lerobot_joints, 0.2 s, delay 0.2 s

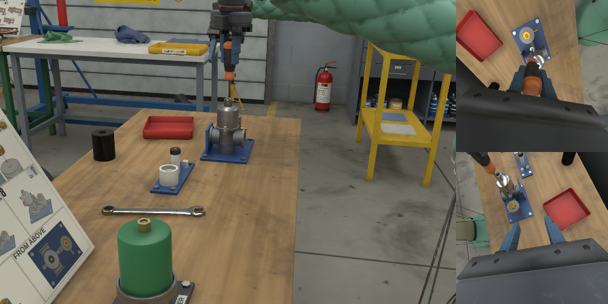R joints 97 55 -91 93 -52 69 123, 836 -247 226, -1 66 -75, 100 1 0, 50. L joints 111 20 -100 95 109 -86 -46, 752 -72 260, 0 0 -100, -88 48 0, 29. Torso joints 564. Camera 399 1098 467, 27 -89 -36, -95 -30 2
{"right_j1.pos": 96.6, "right_j2.pos": 54.5, "right_j3.pos": -90.9, "right_j4.pos": 92.7, "right_j5.pos": -52.4, "right_j6.pos": 69.4, "right_j7.pos": 122.7, "right_grip.pos": 46, "left_j1.pos": 111.3, "left_j2.pos": 20.4, "left_j3.pos": -99.7, "left_j4.pos": 95.4, "left_j5.pos": 108.9, "left_j6.pos": -86.2, "left_j7.pos": -45.6, "left_grip.pos": 26, "t1.pos": 563.7}

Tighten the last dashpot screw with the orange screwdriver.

{"right_j1.pos": 96.6, "right_j2.pos": 54.5, "right_j3.pos": -90.9, "right_j4.pos": 92.7, "right_j5.pos": -52.4, "right_j6.pos": 69.4, "right_j7.pos": 122.7, "right_grip.pos": 46, "left_j1.pos": 115.6, "left_j2.pos": 19.7, "left_j3.pos": -105.1, "left_j4.pos": 96.0, "left_j5.pos": 113.0, "left_j6.pos": -82.2, "left_j7.pos": 4.5, "left_grip.pos": 0, "t1.pos": 563.8}
